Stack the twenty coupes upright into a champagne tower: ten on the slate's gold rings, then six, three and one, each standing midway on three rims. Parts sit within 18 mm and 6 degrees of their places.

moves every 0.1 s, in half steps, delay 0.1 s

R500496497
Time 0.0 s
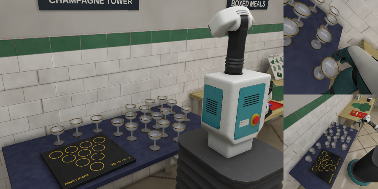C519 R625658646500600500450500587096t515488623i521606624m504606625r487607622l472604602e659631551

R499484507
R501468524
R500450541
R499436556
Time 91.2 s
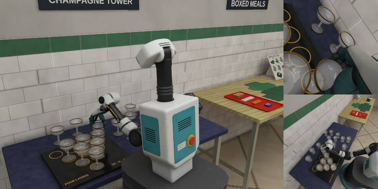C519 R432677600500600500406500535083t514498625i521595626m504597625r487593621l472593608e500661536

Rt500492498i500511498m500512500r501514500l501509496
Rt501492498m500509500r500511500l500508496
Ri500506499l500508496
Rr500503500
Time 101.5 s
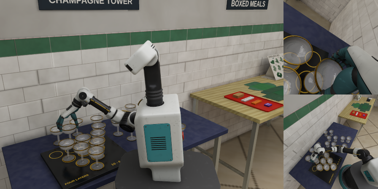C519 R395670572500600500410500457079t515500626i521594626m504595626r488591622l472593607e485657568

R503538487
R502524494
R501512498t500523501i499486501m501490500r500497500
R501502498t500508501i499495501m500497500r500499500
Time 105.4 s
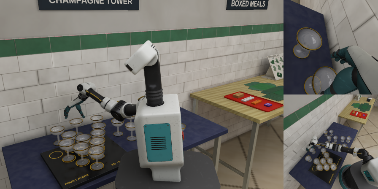C519 R390673623500600500400500498096t515490623i521605624m504605626r487605622l472603603e471638572

R502540510
R503534503500502500500
R504520498t500508501i500493501m500495500r500494500l500497502
R504508495t500512501i500487501m500489500r500488500l500492504
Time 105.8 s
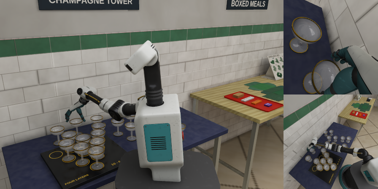C519 R389681626500600499400500501096t515490623i521605625m504605626r487605622l472603603e470638571

R504504495i500493501m500489500r500488500
Rt500500501m500496500r500495500l500493503
Rt500497500i499499500m500501499r500497500
Rt500509502i499490501m500497500
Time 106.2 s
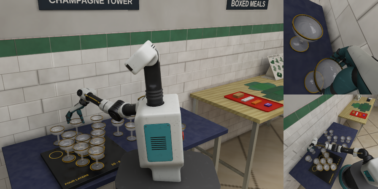C519 R390682625500600499400500501085t515496625i521597626m504596626r487594622l472595607e469638571

Rt501528502i499483501m500492500
Rt502540500i500479500m500489500r500498500l500499501
Ri500478500
R503492497t501534499i499477500m500488499r500494500
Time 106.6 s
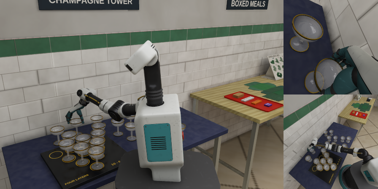C519 R390682625500600500400500501079t515501626i522595626m504596625r487592622l472593608e469638571

R504480495502500501500i499476500
R504462495t500532499r501494500
R508444491500504500500
R510432485500508500500
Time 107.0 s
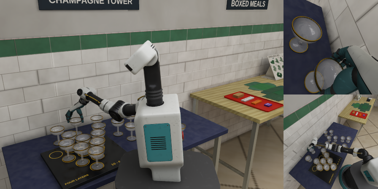C519 R390678625500600500400500501079t516501626i522594626m504595625r487591621l472593608e471639572

R517446473501516498500
R525466459500524500500
R530484447500532500500
R530492444500534500500
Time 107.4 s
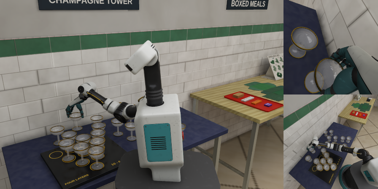C519 R393669619500600501401500515079t516501626i522594626m504595625r487591621l472593608e483646575

R530496440499534502500
R530498440499536502500
R532500441497536500500t499533499i498477500m501488500r501494500
R532502441498536499500
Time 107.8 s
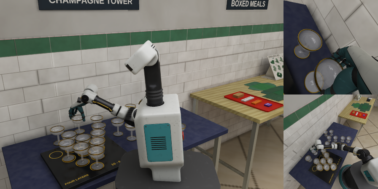C519 R399669607499600501409499540079t516501626i522594626m504595625r487591621l472593608e494653575

R531504445500534500500
R527504450500530500500
R525502459498524499500
R522500466498520499500
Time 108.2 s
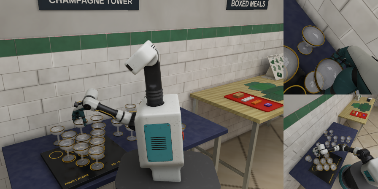C519 R405670596499600501421499561079t515500626i522594626m504595625r487590621l472593608e497660571

R516500477500514500500
hold
hold
hold
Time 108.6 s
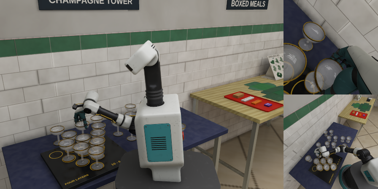C519 R408671592499600501426499567079t515500626i522594626m504595625r487590621l472593608e497662569

hold
hold
R500496497
hold
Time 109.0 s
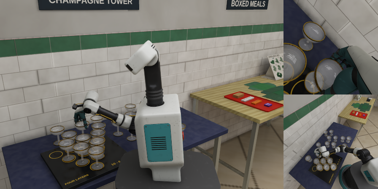C519 R408671592500600500426499567079t515500626i522594626m504595625r487590621l472593608e497662569

hold
R503496497t498533499i498477500m502489499r501495500
R508502491500504500500
R514508483498508499500
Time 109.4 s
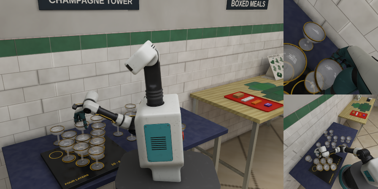C519 R408671592500600500427499568079t514500626i522594626m504595625r487591621l472593608e497662568

R520510475498512499500
R523506472500514500500
R515512478500510500500t501533500
R507518488501506498500
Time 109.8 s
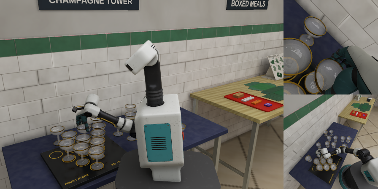C519 R412674587500600500432500574079t513500626i522593626m505595625r487591621l472593608e498667564

R504516495
R501508498500500500500t501525501i498484501m501492500r501496500
Rt500509501i499495500m500497500r500499500
R501498498t500499500i500501500m500501500r500501500l500501500
